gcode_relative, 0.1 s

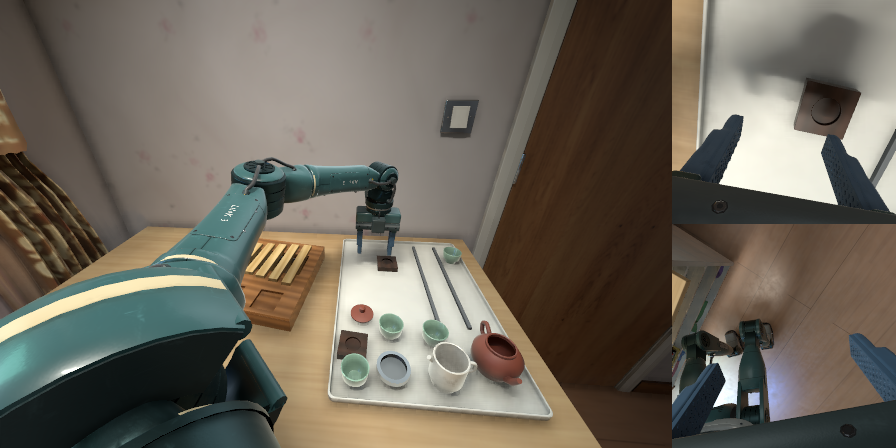R 336 -344 1115, 0 0 -100, 0 -100 0, 110. L 548 444 871, -1 0 -100, 70 -71 -1, 70. Base. Head 50 29. Camera 88 69 1270, 57 67 -48, 76 -65 0

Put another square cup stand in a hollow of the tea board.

T2 G91 G1 X10.7 Y-5.0 Z-3.9 A-0.1 B-0.2 C0.2 S70.3
